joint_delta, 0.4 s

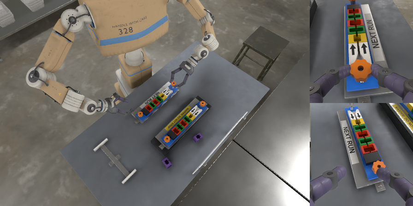R joints 44 57 -49 100 -65 18 126, 362 -205 125, 3 76 -64, 100 -4 0, 42, tips 0 -30 146, 0 29 147. L joints 16 39 -29 108 -62 -6 125, 329 106 71, 15 -80 -57, -98 -19 0, 21, tips 0 18 145, 0 -19 146. Torso joints 585. Base. Camera 862 -329 1062, -42 24 -88, 49 87 0

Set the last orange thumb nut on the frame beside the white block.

R500500500500500500500499t500500500i500500500 L496496495490506494486485t500471484i500543473 B500500500
